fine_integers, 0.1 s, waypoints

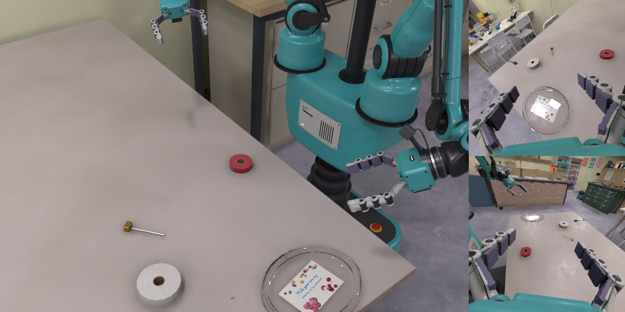R 411 -272 1077, 35 89 -29, 91 -39 -11, 116. L 429 384 995, 64 -61 -46, -73 -68 -10, 116. Camera 1048 814 1669, -46 -62 -64, -80 60 0
41093,-27204,107670,-17712,-10648,-12181,11598,42900,38410,99486,22036,-10376,13991,11599

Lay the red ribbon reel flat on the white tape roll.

41106,-27259,102838,-17707,-10651,-12190,11598,42983,38404,94665,22029,-10381,14000,11599
